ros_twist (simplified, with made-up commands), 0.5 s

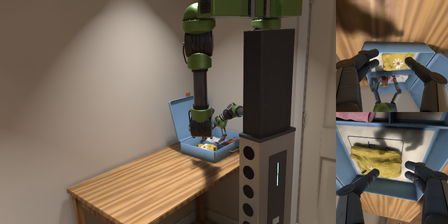R 497 -251 108, 11 24 -96, -93 -33 -18, 51, tips 0 -35 145, 12 34 147, -12 34 147. L 447 -55 169, 22 -20 -96, 96 22 17, 52, tips 0 35 145, 12 -34 146, -12 -34 146. Base. Camera -940 1065 782, 81 -53 -24, -56 -83 -5

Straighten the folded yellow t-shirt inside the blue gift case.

right_twist: {linear: {x: -0.008, y: -0.002, z: -0.016}, angular: {x: 0.04, y: 0.09, z: -0.18}}
right_gripper: {position: 0.051}
right_thumb: {thumb_x: 0.000, thumb_y: 0.000, thumb_z: 0.000}
right_index: {index_x: 0.000, index_y: 0.000, index_z: 0.000}
right_middle: {middle_x: 0.000, middle_y: 0.000, middle_z: 0.000}
left_twist: {linear: {x: 0.041, y: -0.170, z: -0.101}, angular: {x: -0.01, y: 0.05, z: 0.04}}
left_gripper: {position: 0.053}
left_thumb: {thumb_x: 0.000, thumb_y: 0.000, thumb_z: 0.000}
left_index: {index_x: 0.000, index_y: 0.000, index_z: 0.000}
left_middle: {middle_x: 0.000, middle_y: 0.000, middle_z: 0.000}
cmd_vel: {linear: {x: 0.000, y: 0.000}, angular: {z: 0.000}}
